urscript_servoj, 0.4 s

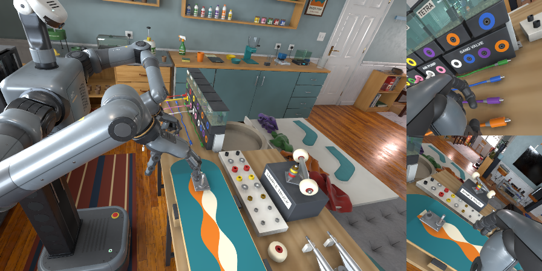R joints -22 85 49 107 -91 82 -173, 444 -421 1174, 0 0 -100, 100 0 0, 96, tips 17 -13 122, 29 106 123, 6 107 125, -18 107 121. L joints 92 46 -87 112 -121 89 -60, 486 27 969, 5 -7 -100, -86 -51 -1, 7, tips 17 -30 108, 25 -63 109, 6 -44 75, -13 -40 67. Torso joints 664. Base. Camera 393 -826 1570, 24 79 -56, 97 -21 12
servoj([-0.3772, 1.4785, 0.8622, 1.8588, -1.5827, 1.4335, -3.0113]) # right
rq_move(0) # right
set_thumb([0.017, -0.013, 0.122]) # right
set_index([0.029, 0.106, 0.123]) # right
set_middle([0.006, 0.107, 0.125]) # right
set_ring([-0.018, 0.107, 0.121]) # right
servoj([1.6070, 0.8106, -1.5252, 1.9546, -2.1043, 1.5453, -1.0459]) # left
rq_move(237) # left
set_thumb([0.017, -0.030, 0.108]) # left
set_index([0.025, -0.063, 0.109]) # left
set_middle([0.006, -0.044, 0.075]) # left
set_ring([-0.013, -0.040, 0.067]) # left
set_torso([0.664])
set_base([0.000, 0.000, 0.0000])

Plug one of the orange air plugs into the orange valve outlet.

servoj([-0.3769, 1.4787, 0.8609, 1.8571, -1.5821, 1.4327, -3.0124]) # right
servoj([1.5969, 0.7915, -1.5328, 1.9454, -2.1185, 1.5415, -1.0309]) # left
rq_move(236) # left
set_middle([0.006, -0.044, 0.074]) # left
set_ring([-0.013, -0.041, 0.067]) # left
set_base([0.000, 0.000, 0.0002])
